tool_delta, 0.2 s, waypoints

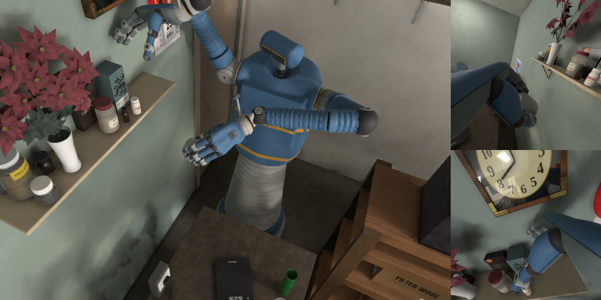R -318 683 1146, -51 66 -55, -73 0 68, 154, tips 26 -17 196, 37 167 199, 7 168 200, -22 168 194. L -77 1038 957, -78 62 13, 34 24 91, 76, tips 27 -20 198, 37 -120 200, 7 -125 200, -22 -119 194. Camera 2590, 4 74 67, 100 -6 0

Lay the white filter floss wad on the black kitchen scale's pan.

R500500500500500500500 L439480506504497496485t499491500i500503500m500505499r499501500
